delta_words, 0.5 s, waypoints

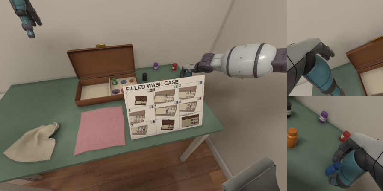R 304 591 687, -1 100 2, -21 -2 98, 38, tips 21 29 153, 30 86 155, 6 88 154. L -447 176 535, 0 100 0, 39 0 -92, 119, tips 22 14 152, 30 -130 154, 6 -130 154. Base. Head -23 48. Camera 652, 0 74 67, 100 0 0

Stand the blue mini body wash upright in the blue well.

R right 0 close 32t500509499i500487500m500491499 L right 0 B500500500
